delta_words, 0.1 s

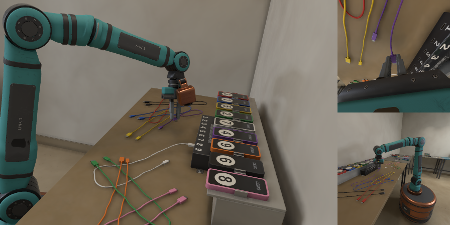R 69 435 1046, 6 96 -26, 97 0 24, 15. Camera 513, 4 37 93, 100 -10 0

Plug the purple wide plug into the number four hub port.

R right 19 up 4 near 13 ccw 19 close 15
